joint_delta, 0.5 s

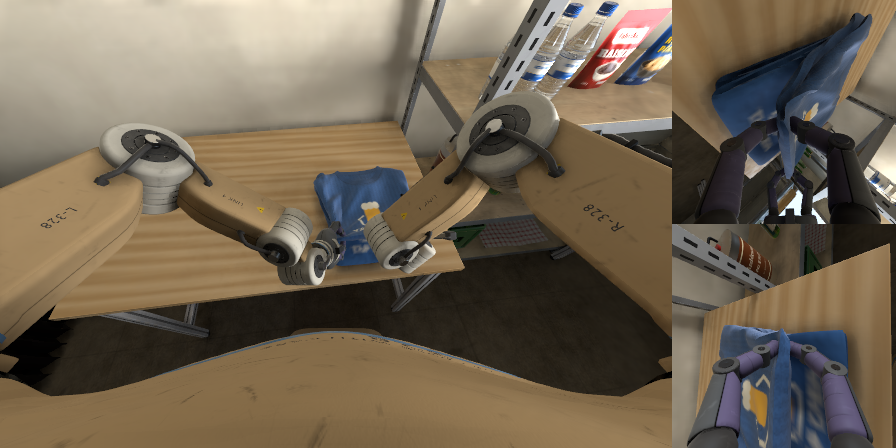R joints 88 -11 -143 101 -82 -37 39, 419 -229 103, 62 -38 -69, -76 -10 -64, 2, tips 0 -11 144, 0 7 144. L joints 79 -2 -123 103 -39 -61 -2, 386 -18 105, 63 -33 -70, 76 10 64, 2, tips 0 11 144, 0 -8 144. Torso joints 593. Base. Head 0 57. Camera 87 0 648, 54 0 -84, 0 -100 0

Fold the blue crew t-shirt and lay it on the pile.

R443483476485486479540498t500520490i500471482 L463480457487553473489498t500480489i500529483
